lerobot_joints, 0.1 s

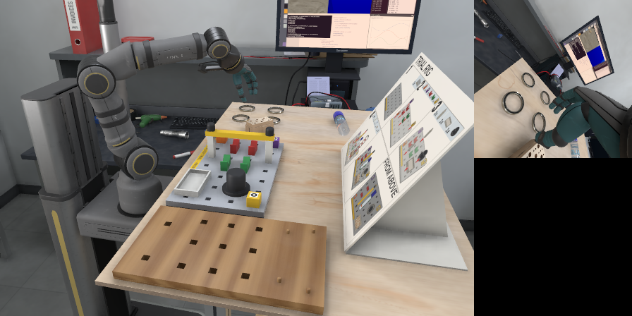R joints -51 -24 -22 106 19 58 -57, 350 197 98, 24 7 -97, 24 96 13, 46, tips 12 10 105, 18 68 105, 4 69 105. Torso joints 509. Base. Camera 578 -894 438, -21 87 -44, 97 23 -1
{"j1.pos": -50.6, "j2.pos": -23.7, "j3.pos": -22.4, "j4.pos": 106.1, "j5.pos": 18.9, "j6.pos": 57.9, "j7.pos": -57.2, "grip.pos": 57, "thumb_x.pos": 12.4, "thumb_y.pos": 10.0, "thumb_z.pos": 104.5, "index_x.pos": 17.9, "index_y.pos": 68.5, "index_z.pos": 105.4, "middle_x.pos": 3.7, "middle_y.pos": 68.7, "middle_z.pos": 105.1, "t1.pos": 509.1, "forward.pos": 0.0, "left.pos": 0.0, "turn_left.pos": 0.0}

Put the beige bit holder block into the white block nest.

{"j1.pos": -56.2, "j2.pos": -21.4, "j3.pos": -31.7, "j4.pos": 104.2, "j5.pos": 24.5, "j6.pos": 62.9, "j7.pos": -75.6, "grip.pos": 58, "thumb_x.pos": 12.2, "thumb_y.pos": 9.7, "thumb_z.pos": 104.5, "index_x.pos": 17.9, "index_y.pos": 68.6, "index_z.pos": 105.4, "middle_x.pos": 3.7, "middle_y.pos": 68.6, "middle_z.pos": 105.1, "t1.pos": 509.1, "forward.pos": 0.0, "left.pos": 0.1, "turn_left.pos": 0.0}
